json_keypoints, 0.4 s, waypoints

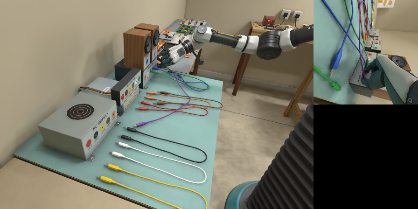R 623 -537 56, 74 -32 -58, 44 89 7, 0, tips 13 36 124, 16 57 126, 7 44 64, -10 43 57, -22 42 52. Base. Camera 776 351 464, -13 -80 -59, -99 12 6
{"arm": {"points": [533.1, -498.1, 126.1, 618.1, -545.6, 55.2, 626.9, -527.7, 56.7], "thumb": [13.3, 35.7, 124.1], "index": [16.4, 56.9, 125.5], "middle": [6.6, 44.3, 64.2], "ring": [-9.8, 43.1, 57.0], "little": [-22.2, 41.9, 51.7]}, "base": [0.0, 0.0, 0.000]}

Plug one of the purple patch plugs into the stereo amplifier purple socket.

{"arm": {"points": [535.7, -498.9, 126.4, 620.7, -546.5, 55.6, 629.5, -528.6, 57.0], "thumb": [14.8, 46.8, 120.5], "index": [17.7, 44.9, 121.1], "middle": [6.6, 45.3, 63.2], "ring": [-10.0, 42.8, 56.0], "little": [-21.2, 41.9, 50.7]}, "base": [-0.3, -0.3, 0.000]}
